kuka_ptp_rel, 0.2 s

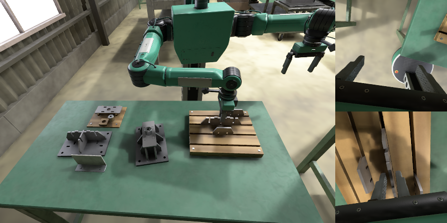R joints 84 13 -86 89 -96 93 -8, 575 34 902, -1 -1 -100, -99 11 1, 20. L joints 100 75 -81 121 -78 104 -133, 450 385 1049, -1 0 -100, 0 -100 0, 110. Torso joints 581. Base. Camera 1129 -200 1476, -73 -2 -68, 3 100 -6

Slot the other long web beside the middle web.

R: PTP_REL {A1 -0.53, A2 -0.03, A3 -0.38, A4 -0.08, A5 -0.51, A6 -0.51, A7 -0.03}
